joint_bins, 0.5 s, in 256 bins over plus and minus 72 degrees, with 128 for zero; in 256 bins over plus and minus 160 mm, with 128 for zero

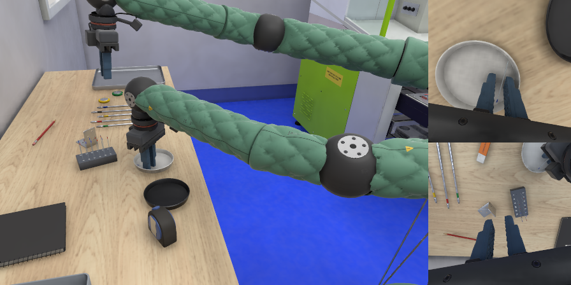R joints 96 37 -77 51 83 -101 -3, 1027 -466 237, 8 2 -100, -29 96 0, 18. L joints 83 -19 -73 32 69 -94 12, 933 -325 16, 0 0 -100, 61 80 0, 14. Torso joints 566. Camera 936 464 541, -20 -84 -51, -98 22 2

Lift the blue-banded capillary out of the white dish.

128 128 128 128 128 128 128 41 128 128 128 127 128 128 128 23 128
